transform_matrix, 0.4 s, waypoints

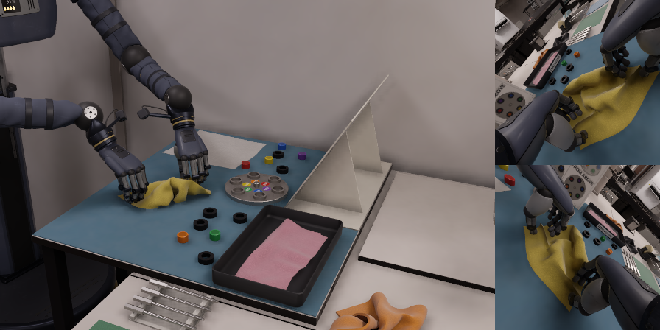R 557 -54 14, 1 0 -100, 99 12 1, 21, tips 15 30 123, 21 65 125, 4 67 125, -12 63 122, -27 65 109. L 617 87 15, 0 -1 -100, -83 55 -1, 29, tips 15 -25 124, 21 -69 126, 4 -69 125, -12 -70 122, -28 -71 109. Base. Camera 1492 -939 670, -50 76 -41, 83 56 2
right matrix: -0.118 0.993 0.006 0.557 0.993 0.118 -0.001 -0.054 -0.001 0.005 -1.000 0.014; gripper: 0.021; thumb: 0.015 0.030 0.123; index: 0.021 0.065 0.125; middle: 0.004 0.067 0.125; ring: -0.012 0.063 0.122; little: -0.027 0.065 0.109
left matrix: -0.551 -0.835 0.002 0.617 -0.835 0.551 -0.007 0.087 0.005 -0.006 -1.000 0.015; gripper: 0.029; thumb: 0.015 -0.025 0.124; index: 0.021 -0.069 0.126; middle: 0.004 -0.069 0.125; ring: -0.012 -0.070 0.122; little: -0.028 -0.071 0.109
base: 0.000 0.000 0.000

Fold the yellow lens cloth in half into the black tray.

right matrix: -0.118 0.993 0.005 0.557 0.993 0.118 -0.001 -0.054 -0.001 0.005 -1.000 0.009; gripper: 0.031; thumb: 0.015 0.024 0.125; index: 0.021 0.069 0.125; middle: 0.004 0.070 0.126; ring: -0.012 0.070 0.122; little: -0.027 0.071 0.109
left matrix: -0.551 -0.835 0.000 0.617 -0.835 0.551 -0.004 0.089 0.004 -0.002 -1.000 0.010; thumb: 0.015 -0.024 0.124; index: 0.021 -0.067 0.125; little: -0.028 -0.072 0.109
